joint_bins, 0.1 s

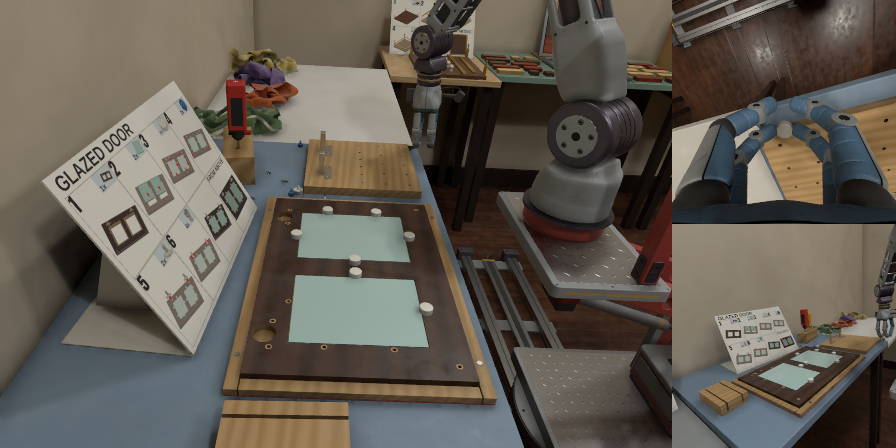R joints 53 22 126 -5 35 -124, 539 -342 875, -7 1 -100, 26 97 0, 13, tips 19 -15 147, 18 14 146, -18 17 148, -18 -16 148. Torso joints 367. Base. Camera 800 875 1356, -3 -85 -53, -100 0 5

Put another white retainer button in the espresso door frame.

118 124 133 129 127 135 26 128 128 128 128 128 128 128 128 128 128 129 128 128 128 128 128
